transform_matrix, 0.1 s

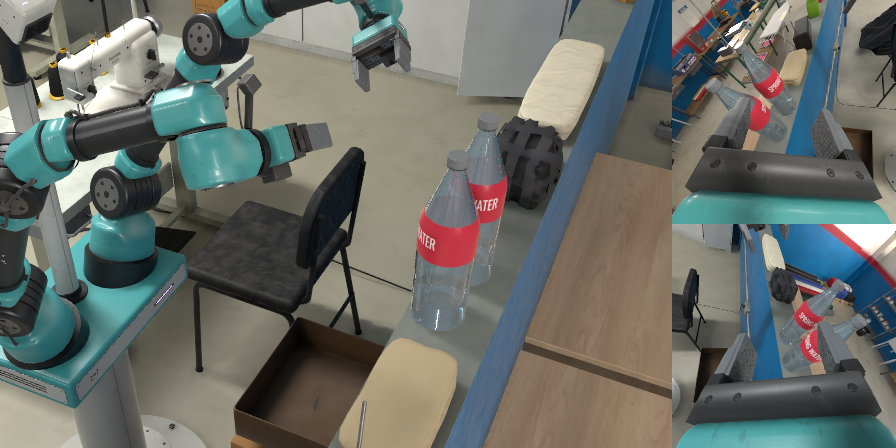R 641 -103 1491, 35 89 -27, 79 -13 60, 76. L 667 182 1487, 40 -87 -28, -80 -18 -57, 76. Camera 1095 -1089 2185, -29 73 -62, 92 39 2
right matrix: -0.501 0.790 0.354 0.641 0.427 -0.130 0.895 -0.103 0.753 0.599 -0.272 1.491; gripper: 0.076
left matrix: -0.447 -0.801 0.399 0.667 -0.455 -0.180 -0.872 0.182 0.770 -0.571 -0.284 1.487; gripper: 0.076

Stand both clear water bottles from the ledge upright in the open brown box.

right matrix: -0.370 0.760 0.535 0.685 0.321 -0.435 0.841 -0.100 0.872 0.483 -0.083 1.504
left matrix: -0.318 -0.755 0.574 0.708 -0.336 -0.477 -0.812 0.172 0.887 -0.451 -0.102 1.498
